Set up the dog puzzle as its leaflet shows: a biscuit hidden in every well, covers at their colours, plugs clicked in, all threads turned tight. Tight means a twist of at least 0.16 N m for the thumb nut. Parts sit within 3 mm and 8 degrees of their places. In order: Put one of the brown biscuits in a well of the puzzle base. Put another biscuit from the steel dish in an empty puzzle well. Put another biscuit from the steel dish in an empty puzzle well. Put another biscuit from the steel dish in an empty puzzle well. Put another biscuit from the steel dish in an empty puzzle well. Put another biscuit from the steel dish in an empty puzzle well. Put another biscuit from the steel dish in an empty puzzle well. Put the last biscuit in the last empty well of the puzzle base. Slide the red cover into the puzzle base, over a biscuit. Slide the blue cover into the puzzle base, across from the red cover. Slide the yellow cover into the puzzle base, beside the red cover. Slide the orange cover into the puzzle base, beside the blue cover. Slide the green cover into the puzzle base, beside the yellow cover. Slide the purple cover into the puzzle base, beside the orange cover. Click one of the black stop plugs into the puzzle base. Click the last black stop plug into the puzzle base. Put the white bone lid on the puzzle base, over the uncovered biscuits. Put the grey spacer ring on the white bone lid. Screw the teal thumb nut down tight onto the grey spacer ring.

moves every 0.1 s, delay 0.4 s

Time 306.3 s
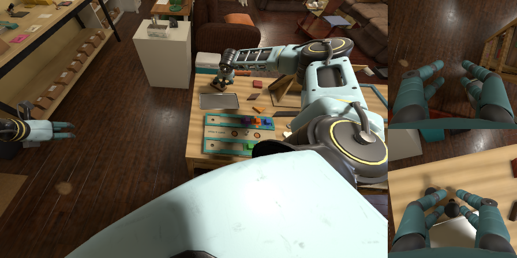C562 R544629398516586548595500468020t519481631i519517631m481522631r481477632e585549320 L377609302493591542599500517032t519524631i519477631m481476631r481524631e378543203

R484495420499521500500r500508499
R484497420499521500500m500492498r500508498
R484499420499521499500m500491498r500509497
R485502420499521499500m500491497
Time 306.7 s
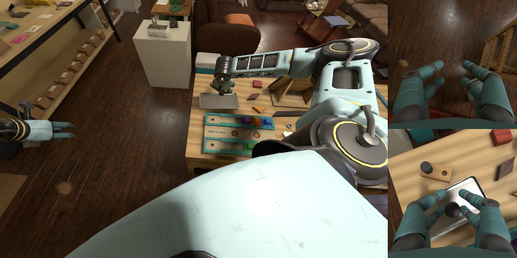C562 R539625373524586544587501451022t519481632i519519631m481522632r481478632e590549317 L377609302493591542599500517032t519524631i519477631m481476631r481524631e378543204

R484503420499520499500m500490497
R484504420498519500500r500509497e465510517
R485505422498518500500m500489496r500510496
R486506428499516500500
